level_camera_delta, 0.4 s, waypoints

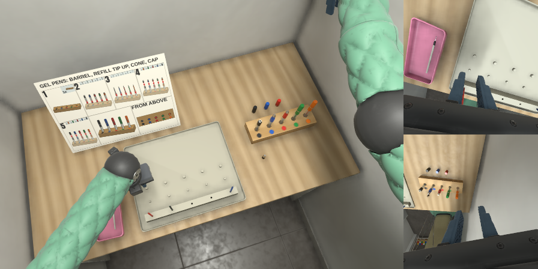R 381 654 655, 19 95 -24, 78 0 63, 30. L -201 932 197, 0 100 0, 92 0 39, 22. Base. Camera 1068, 0 93 37, 100 0 0

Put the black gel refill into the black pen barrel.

R500500499500500500500 L593464438500481500500
